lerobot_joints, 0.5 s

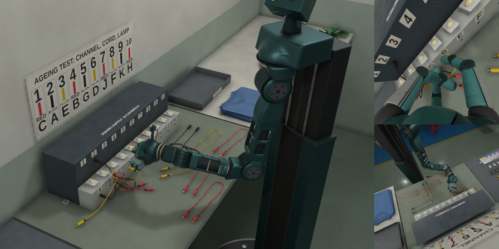R joints 24 1 109 -63 -40 -139, 439 -329 910, 24 -75 -62, -50 45 -74, 28, tips 0 30 106, 16 9 152, -16 9 152. Torso joints 646. Base. Camera 1113 1010 2009, -48 -70 -53, -83 55 3
{"j1.pos": 24.3, "j2.pos": 1.3, "j3.pos": 109.3, "j4.pos": -63.4, "j5.pos": -40.5, "j6.pos": -138.9, "grip.pos": 19, "thumb_x.pos": 0.0, "thumb_y.pos": 30.0, "thumb_z.pos": 106.1, "index_x.pos": 15.7, "index_y.pos": 9.1, "index_z.pos": 152.2, "middle_x.pos": -16.0, "middle_y.pos": 9.2, "middle_z.pos": 152.3, "t1.pos": 646.1, "forward.pos": 0.0, "left.pos": 0.0, "turn_left.pos": 0.0}

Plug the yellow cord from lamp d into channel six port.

{"j1.pos": 24.1, "j2.pos": 1.1, "j3.pos": 109.9, "j4.pos": -63.4, "j5.pos": -40.9, "j6.pos": -139.0, "grip.pos": 18, "thumb_x.pos": 0.0, "thumb_y.pos": 29.9, "thumb_z.pos": 106.2, "index_x.pos": 15.7, "index_y.pos": 9.1, "index_z.pos": 151.5, "middle_x.pos": -16.1, "middle_y.pos": 8.8, "middle_z.pos": 152.3, "t1.pos": 646.1, "forward.pos": 85.3, "left.pos": 9.1, "turn_left.pos": 12.5}
